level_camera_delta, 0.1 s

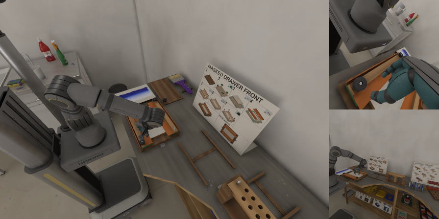R -137 607 445, 0 100 0, -69 0 72, 24, tips 12 14 105, 12 65 105, 5 37 62. Base. Camera 703, -4 71 71, 100 5 0

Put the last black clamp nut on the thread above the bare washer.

R522499567500501500499t500500500i500500500m500500500 B500500500
